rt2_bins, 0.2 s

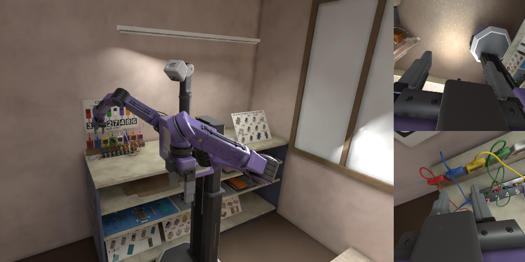R 367 -748 196, 0 -51 -86, -98 17 -10, 40. L 308 463 349, 0 0 -100, 0 -100 0, 94. Base. Camera 610 1040 753, -50 -81 -30, -86 51 4

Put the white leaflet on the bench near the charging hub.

0 87 140 139 157 116 95 80 128 128 128 128 128 128 0 128 128 128
